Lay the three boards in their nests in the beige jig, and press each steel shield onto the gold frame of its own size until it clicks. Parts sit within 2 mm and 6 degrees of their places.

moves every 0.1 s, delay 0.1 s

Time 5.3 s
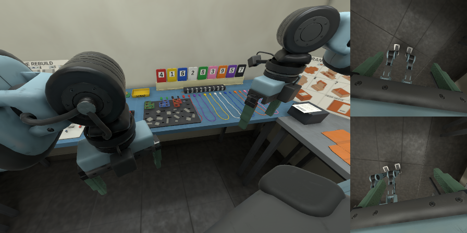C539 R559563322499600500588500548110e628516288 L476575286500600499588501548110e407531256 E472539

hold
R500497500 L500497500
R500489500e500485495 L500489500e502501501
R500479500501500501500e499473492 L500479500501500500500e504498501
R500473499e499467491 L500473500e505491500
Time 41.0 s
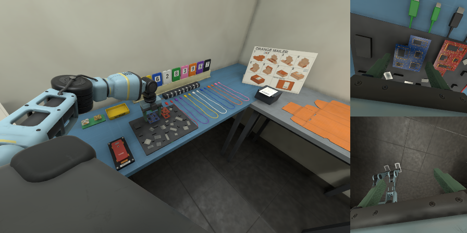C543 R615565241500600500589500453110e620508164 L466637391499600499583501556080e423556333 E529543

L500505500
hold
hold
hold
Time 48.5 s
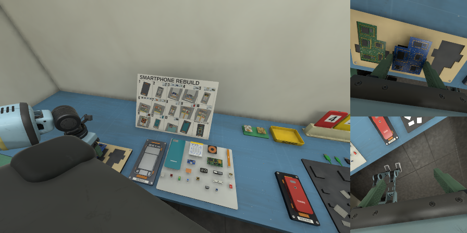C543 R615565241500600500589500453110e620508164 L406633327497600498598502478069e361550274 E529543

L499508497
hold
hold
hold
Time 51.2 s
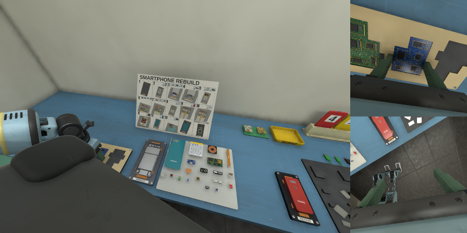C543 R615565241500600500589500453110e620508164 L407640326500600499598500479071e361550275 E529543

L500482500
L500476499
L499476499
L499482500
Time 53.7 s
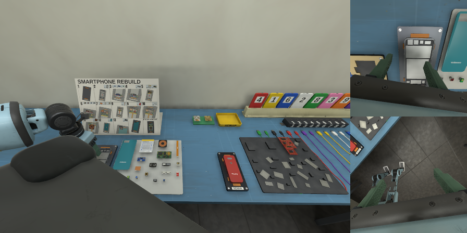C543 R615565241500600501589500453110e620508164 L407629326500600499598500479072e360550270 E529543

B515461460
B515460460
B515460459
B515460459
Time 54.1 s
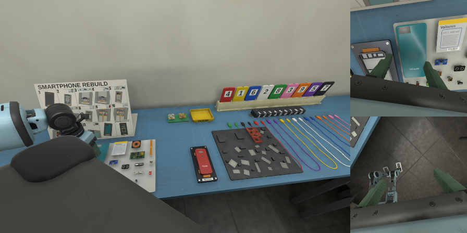C543 R615565241500600500589500453110e620508164 L407629326500600499598500479072e360550270 E529543

B515460459
B515459459
B515460459
B515461460
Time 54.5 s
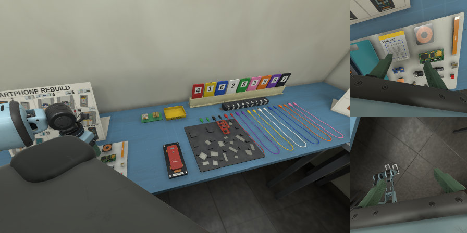C543 R615565241500600500589500453110e620508163 L407629326500600499598500479072e360550270 E529543

B515462461
B514463462
B514465463
B513466465
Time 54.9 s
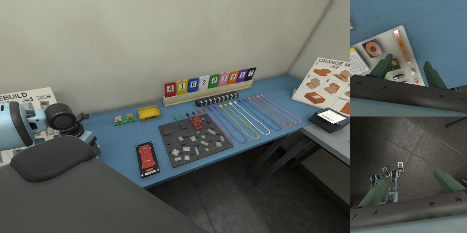C543 R615565241500600500589500453110e620508163 L407629326500600499598500479072e360550270 E529543

B513467467
B512469469
B511472471
B510475474
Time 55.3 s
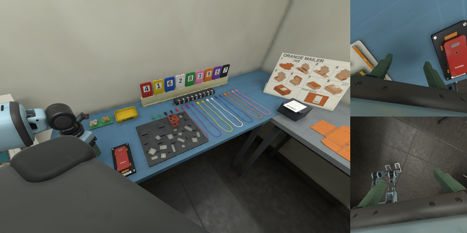C543 R614565241500600500589500453110e620508164 L407629326500600499598500479072e359550270 E529543

B509477476
B508479479
B507482481
B506485484
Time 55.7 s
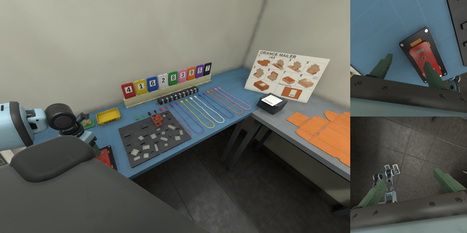C543 R615565241500600500589500453110e620508164 L407629326500600499598500479072e360550270 E529543

B505488487
B504490490
B503493493
hold
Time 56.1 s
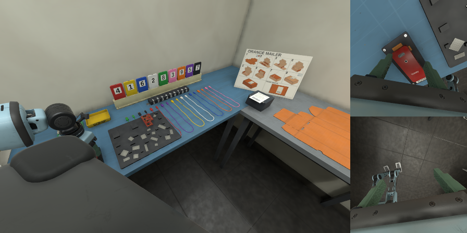C543 R615565241500600500589500453110e620508164 L407629326500600499598500479072e360550270 E529543

hold
hold
hold
hold
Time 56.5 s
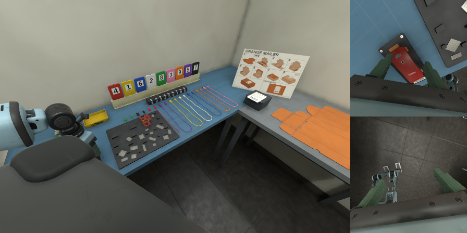C543 R615565241500600500589500453110e620508164 L407629326500600499598500479072e360550270 E529543

hold
L506500509500495500496
L513501519500489500500
L521502530500487500500
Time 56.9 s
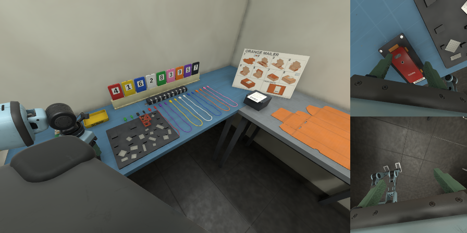C543 R615565241500600500589500453110e620508164 L407629327500600499598500482070e360550272 E529543

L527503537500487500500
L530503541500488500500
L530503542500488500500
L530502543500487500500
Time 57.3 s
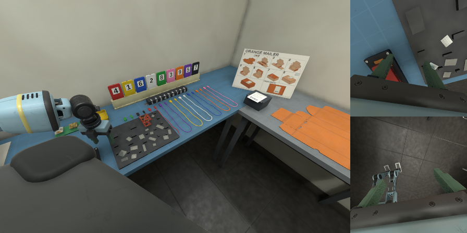C543 R615565241500600500589500453110e620508164 L418630342500600499600500501068e367550290 E529543

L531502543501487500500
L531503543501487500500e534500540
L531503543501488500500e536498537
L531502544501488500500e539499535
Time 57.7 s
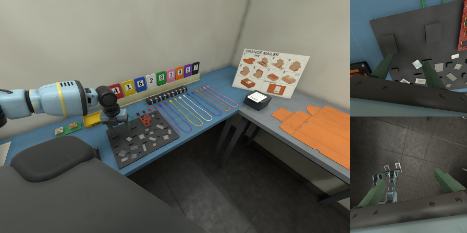C543 R615565241500600500589500453110e620508164 L431631361500600499598501520068e380551309 E529543

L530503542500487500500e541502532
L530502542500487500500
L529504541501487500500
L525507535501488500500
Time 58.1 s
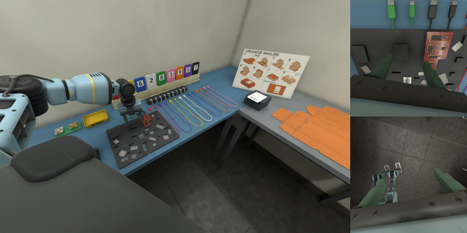C543 R615565241500600500589500453110e620508164 L444632380499600499592501538068e398551324 E529543

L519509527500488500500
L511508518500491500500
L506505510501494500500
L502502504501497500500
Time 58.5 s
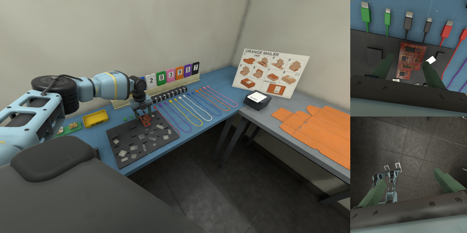C543 R615565241500600500589500453110e620508164 L452635392500600499585501553068e414555331 E529543

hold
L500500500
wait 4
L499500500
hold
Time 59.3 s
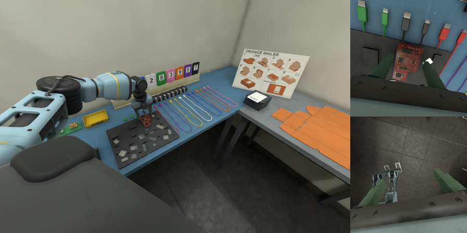C543 R615565241500600500589500453110e620508164 L453636393500600500583501556068e415556331 E529543

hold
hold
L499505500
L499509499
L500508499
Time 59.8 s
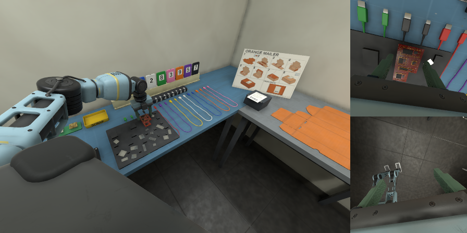C543 R615565241500600500589500453110e620508164 L453637393499600499583501556068e415556331 E529543

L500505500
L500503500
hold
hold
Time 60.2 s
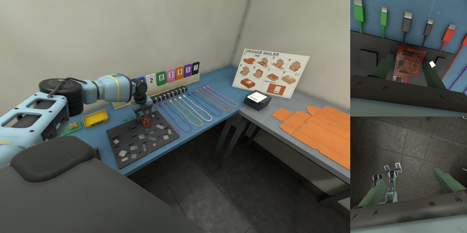C543 R615565241500600500589500453110e620508164 L453639393500600500583501556068e416558331 E529543

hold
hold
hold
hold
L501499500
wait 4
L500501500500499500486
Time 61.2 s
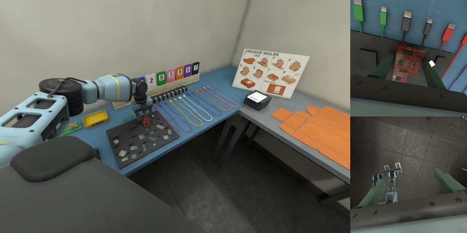C543 R615565241500600500589500453110e620508164 L453639393500600500583501556068e416557331 E529543

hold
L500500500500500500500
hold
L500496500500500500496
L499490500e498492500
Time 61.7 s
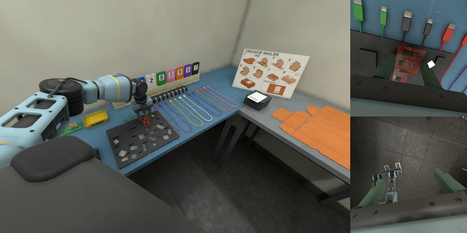C543 R615565241500600500589500453110e620508164 L453639393500600500583501556057e416558331 E529543

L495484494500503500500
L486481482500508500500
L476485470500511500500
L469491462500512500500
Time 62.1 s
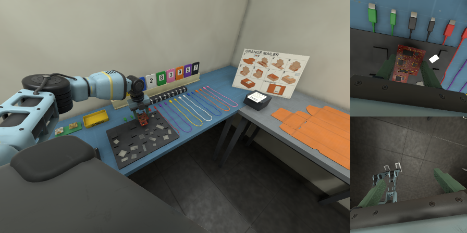C543 R615565241500600500589500453110e620508164 L449633388499600500587501550057e409553329 E529543

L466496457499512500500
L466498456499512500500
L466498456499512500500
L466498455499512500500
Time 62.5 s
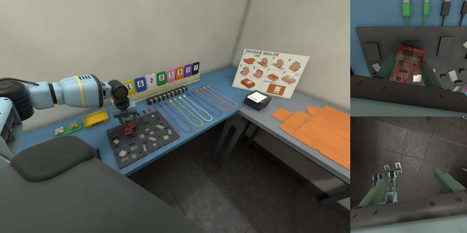C543 R615565241500600500589500453110e620508164 L435631369499600500594501533057e389551317 E529543

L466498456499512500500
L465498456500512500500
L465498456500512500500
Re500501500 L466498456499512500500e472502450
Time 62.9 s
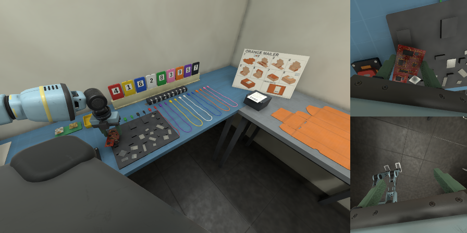C543 R615565241500600500589500453110e620508164 L420630350500600500599500515057e372550299 E529543

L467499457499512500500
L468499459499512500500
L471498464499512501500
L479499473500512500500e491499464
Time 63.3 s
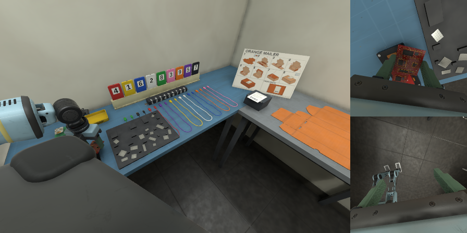C543 R615565241500600500589500453110e620508164 L406629331500600499600500497057e361550276 E529543

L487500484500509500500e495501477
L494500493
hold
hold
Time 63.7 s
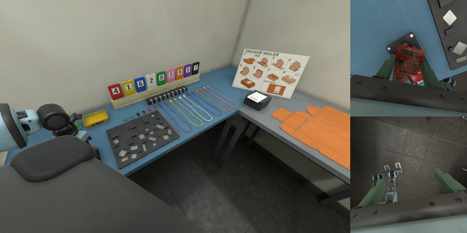C543 R615565241500600500589500453110e620508164 L401628325500600499599500487057e359550266 E529543

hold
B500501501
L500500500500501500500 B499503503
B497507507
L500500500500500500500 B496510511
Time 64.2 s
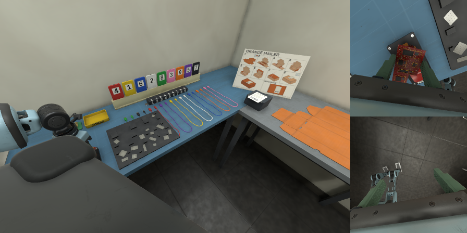C543 R614565241500600500589500453110e620508164 L401628325500600499599500486057e359550266 E529543

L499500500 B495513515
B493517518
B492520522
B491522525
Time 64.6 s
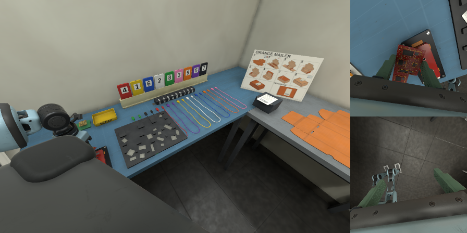C543 R614565241500600500589500453110e620508164 L401628325500600499599500486057e358550266 E529543

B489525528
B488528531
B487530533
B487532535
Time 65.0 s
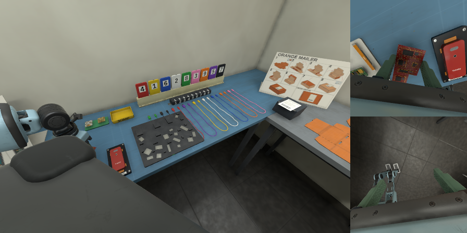C543 R614565241500600500589500453110e620508164 L401628325500600499599500486057e359550266 E529543

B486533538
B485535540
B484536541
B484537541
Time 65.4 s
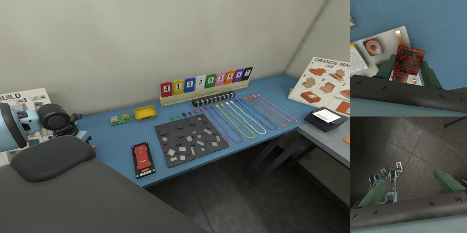C543 R614565241500600500589500453110e620508164 L401628325500600499599500486057e359550266 E529543

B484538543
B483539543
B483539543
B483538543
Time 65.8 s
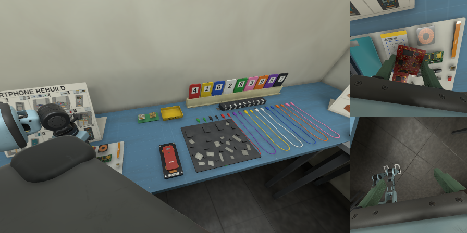C543 R614565241500600500589500453110e620508164 L401628325500600499599500486057e359550265 E529543

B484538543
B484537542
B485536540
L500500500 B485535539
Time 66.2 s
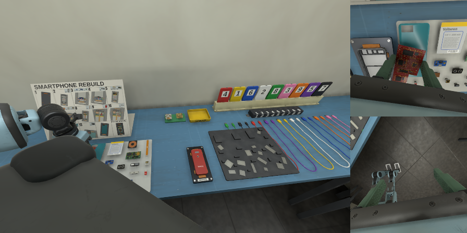C543 R615565241500600500589500453110e620508164 L402628325500600499599500486057e359550266 E529543

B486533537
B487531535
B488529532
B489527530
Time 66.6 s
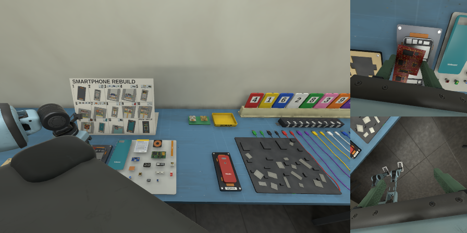C543 R615565241500600500588500453110e620508164 L402628325500600499599500486057e359550266 E529543

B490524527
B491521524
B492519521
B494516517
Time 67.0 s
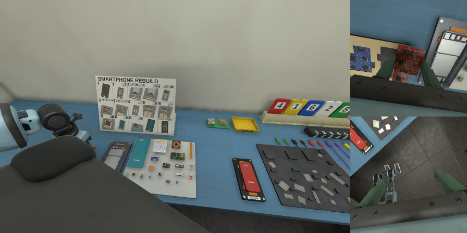C543 R615565241500600500588500453110e620508164 L402628325500600499599500486057e359550266 E529543

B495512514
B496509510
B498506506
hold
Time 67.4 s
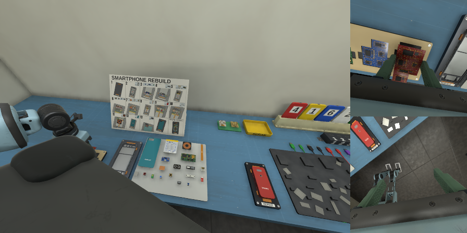C543 R615565241500600500588500453110e620508163 L402628325500600499599500486057e359550266 E529543

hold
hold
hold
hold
